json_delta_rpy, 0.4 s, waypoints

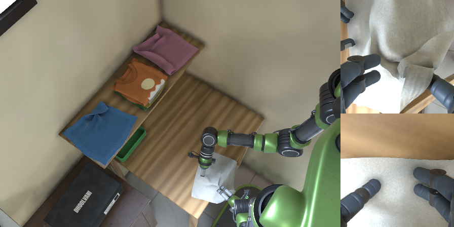R 407 14 818, 0 0 -100, 38 -92 0, 40, tips 0 -29 145, 12 28 147, -12 28 146. L 257 68 809, 69 -25 -68, -70 0 -71, 41, tips 0 30 145, 12 -29 146, -12 -28 146. Base. Camera 187 497 2493, 29 -34 -90, -81 -58 -4

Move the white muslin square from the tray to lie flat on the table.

{"right": {"position": {"x": -0.2, "y": 0.1, "z": -0.9}, "rotation": {"roll": 0.1, "pitch": 0.1, "yaw": 0.0}, "thumb": {"thumb_x": 0.0, "thumb_y": 0.3, "thumb_z": 0.0}, "index": {"index_x": 0.0, "index_y": 0.1, "index_z": 0.4}, "middle": {"middle_x": 0.0, "middle_y": 0.1, "middle_z": -0.2}}, "left": {"position": {"x": -6.6, "y": 2.8, "z": 0.4}, "rotation": {"roll": -0.1, "pitch": 2.7, "yaw": 0.0}, "grip": 0.32, "thumb": {"thumb_x": 0.0, "thumb_y": -0.1, "thumb_z": 0.0}, "index": {"index_x": 0.0, "index_y": 0.0, "index_z": -0.1}, "middle": {"middle_x": 0.0, "middle_y": -0.2, "middle_z": 0.1}}, "base": {"forward": -0.1, "left": 0.0, "turn_left": 0.0}}
